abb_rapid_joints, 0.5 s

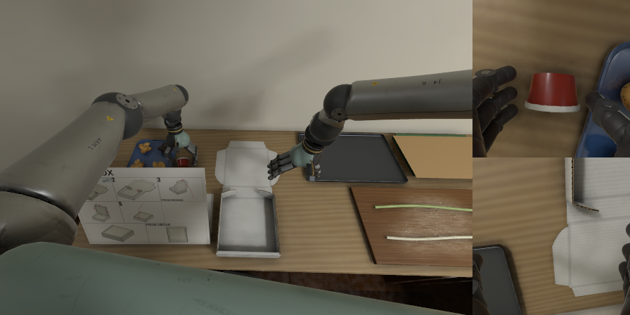R joints 105 29 -126 105 -54 7 67, 505 -131 162, 0 10 -99, -12 99 10, 126, tips 0 -82 141, 23 81 143, 0 81 143, -23 81 143. L joints 77 16 -131 31 -70 41 36, 579 313 31, -30 -9 -95, -28 96 0, 72, tips 0 46 145, 23 -44 146, 0 -44 146, -23 -44 146. Torso joints 932. Base. Head 9 54. Camera 129 11 749, 57 9 -82, 15 -99 0
T_ROB_R: MoveAbsJ [104.9,28.7,-125.6,105.2,-53.8,7.2,67.4], vmax, fine, tool0;
T_ROB_R: g_MoveTo 126.1;
T_ROB_R: Set_thumb [0.0,-82.4,141.1];
T_ROB_R: Set_index [23.0,81.1,142.7];
T_ROB_R: Set_middle [0.0,81.1,142.7];
T_ROB_R: Set_ring [-23.0,81.1,142.7];
T_ROB_L: MoveAbsJ [77.5,15.8,-130.6,30.9,-69.6,40.6,36.3], vmax, fine, tool0;
T_ROB_L: g_MoveTo 72.1;
T_ROB_L: Set_thumb [0.0,46.0,144.7];
T_ROB_L: Set_index [23.0,-43.9,146.4];
T_ROB_L: Set_middle [0.0,-43.9,146.4];
T_ROB_L: Set_ring [-23.0,-43.9,146.3];
Set_torso [932.3];
Set_base [0.0,0.0,0.0];
Set_head [8.6,54.4];

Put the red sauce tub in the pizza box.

T_ROB_R: Set_thumb [0.0,-82.5,140.8];
T_ROB_R: Set_index [23.0,80.7,142.4];
T_ROB_R: Set_middle [0.0,80.7,142.4];
T_ROB_R: Set_ring [-23.0,80.7,142.4];
T_ROB_L: MoveAbsJ [77.7,16.5,-129.7,31.9,-69.8,39.6,36.3], vmax, fine, tool0;
T_ROB_L: g_MoveTo 64.6;
T_ROB_L: Set_thumb [0.0,41.0,144.7];
T_ROB_L: Set_index [23.0,-38.9,146.3];
T_ROB_L: Set_middle [0.0,-38.9,146.3];
T_ROB_L: Set_ring [-23.0,-38.9,146.3];
Set_base [0.2,0.0,0.0];
